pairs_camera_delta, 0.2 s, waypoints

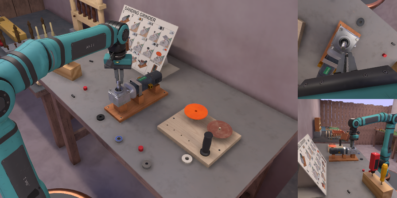R -127 -81 1155, 0 78 63, -100 -3 3, 8. Base. Camera 810, 0 -78 -63

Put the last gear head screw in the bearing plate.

position x=+0 y=+5 z=+4 rotation rx=+0.0 ry=+0.2 rz=+0.0 grip=-8 | base forward=+0 left=+0 turn_left=+0.0
